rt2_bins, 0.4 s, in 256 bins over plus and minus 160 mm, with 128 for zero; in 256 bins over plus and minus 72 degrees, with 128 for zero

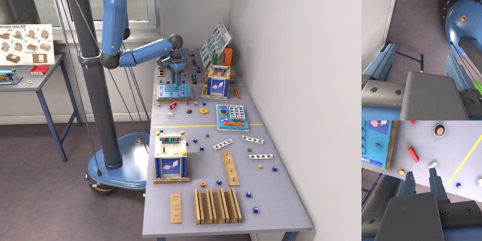R 294 -221 167, 0 0 -100, 29 -96 0, 29. L 80 509 193, 0 0 -100, 0 -100 0, 94. Base. Camera -50 -1412 846, 24 76 -60, 95 -30 0

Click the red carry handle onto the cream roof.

0 119 145 61 128 129 154 177 128 128 128 128 128 128 0 128 128 128
